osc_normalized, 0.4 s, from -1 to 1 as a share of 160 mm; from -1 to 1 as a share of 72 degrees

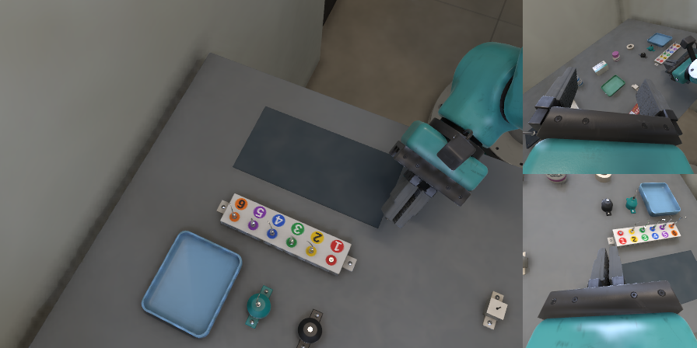R 749 96 65, 86 21 -47, 37 -88 29, 4. L 560 331 294, 97 -7 -24, -17 -89 -42, 94. Camera 968 188 656, -17 -35 -92, -83 55 -6

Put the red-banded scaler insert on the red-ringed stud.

[0.066, -0.015, 0.084, -0.305, -0.044, 0.369, 1.00, -0.005, 0.025, -0.008, 0.001, 0.004, -0.001, -1.00]
